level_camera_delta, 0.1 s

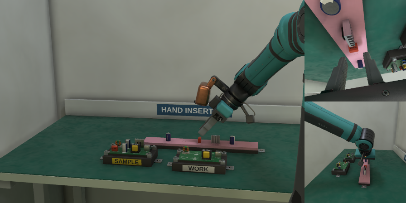R 155 428 1348, -64 76 14, -22 0 -98, 30. Camera 491, -1 24 97, 100 2 0

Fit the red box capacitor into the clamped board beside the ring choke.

R498504501
